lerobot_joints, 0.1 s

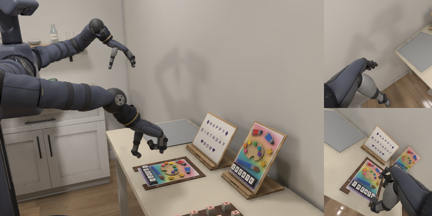R joints 28 97 -43 113 75 -39 24, 463 -458 85, 0 0 -100, 100 5 0, 40, tips 15 10 116, 15 85 117, 6 44 74, -10 40 66, -21 40 59. L joints 98 49 -71 120 72 -96 67, 498 168 280, 0 0 -100, -100 0 0, 96, tips 15 12 123, 21 -106 124, 4 -106 125, -13 -107 122, -28 -104 102. Torso joints 634. Camera 254 -1282 495, 28 91 -29, 95 -30 -4
{"right_j1.pos": 28.3, "right_j2.pos": 97.0, "right_j3.pos": -43.3, "right_j4.pos": 112.8, "right_j5.pos": 74.9, "right_j6.pos": -39.1, "right_j7.pos": 24.5, "right_grip.pos": 41, "right_thumb_x.pos": 15.3, "right_thumb_y.pos": 9.8, "right_thumb_z.pos": 115.6, "right_index_x.pos": 15.1, "right_index_y.pos": 85.0, "right_index_z.pos": 116.5, "right_middle_x.pos": 5.7, "right_middle_y.pos": 43.9, "right_middle_z.pos": 74.4, "right_ring_x.pos": -9.7, "right_ring_y.pos": 40.4, "right_ring_z.pos": 66.2, "right_little_x.pos": -21.5, "right_little_y.pos": 39.5, "right_little_z.pos": 59.2, "left_j1.pos": 97.6, "left_j2.pos": 48.6, "left_j3.pos": -71.1, "left_j4.pos": 119.9, "left_j5.pos": 71.6, "left_j6.pos": -96.0, "left_j7.pos": 67.2, "left_grip.pos": 100, "left_thumb_x.pos": 15.1, "left_thumb_y.pos": 12.0, "left_thumb_z.pos": 123.1, "left_index_x.pos": 21.1, "left_index_y.pos": -105.7, "left_index_z.pos": 124.2, "left_middle_x.pos": 4.0, "left_middle_y.pos": -106.2, "left_middle_z.pos": 125.3, "left_ring_x.pos": -12.5, "left_ring_y.pos": -106.9, "left_ring_z.pos": 121.6, "left_little_x.pos": -28.1, "left_little_y.pos": -104.4, "left_little_z.pos": 102.2, "t1.pos": 634.2}

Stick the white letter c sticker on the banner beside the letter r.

{"right_j1.pos": 29.9, "right_j2.pos": 95.7, "right_j3.pos": -40.2, "right_j4.pos": 104.4, "right_j5.pos": 85.0, "right_j6.pos": -42.5, "right_j7.pos": 11.7, "right_grip.pos": 41, "right_thumb_x.pos": 15.2, "right_thumb_y.pos": 9.7, "right_thumb_z.pos": 115.6, "right_index_x.pos": 15.2, "right_index_y.pos": 84.8, "right_index_z.pos": 116.5, "right_middle_x.pos": 5.7, "right_middle_y.pos": 43.9, "right_middle_z.pos": 74.6, "right_ring_x.pos": -9.8, "right_ring_y.pos": 40.4, "right_ring_z.pos": 66.3, "right_little_x.pos": -21.3, "right_little_y.pos": 39.5, "right_little_z.pos": 59.3, "left_j1.pos": 97.6, "left_j2.pos": 48.6, "left_j3.pos": -71.1, "left_j4.pos": 119.9, "left_j5.pos": 71.6, "left_j6.pos": -96.0, "left_j7.pos": 67.2, "left_grip.pos": 100, "left_thumb_x.pos": 15.1, "left_thumb_y.pos": 12.0, "left_thumb_z.pos": 123.1, "left_index_x.pos": 21.1, "left_index_y.pos": -105.7, "left_index_z.pos": 124.2, "left_middle_x.pos": 4.0, "left_middle_y.pos": -106.2, "left_middle_z.pos": 125.3, "left_ring_x.pos": -12.5, "left_ring_y.pos": -106.9, "left_ring_z.pos": 121.6, "left_little_x.pos": -28.1, "left_little_y.pos": -104.4, "left_little_z.pos": 102.2, "t1.pos": 634.1}
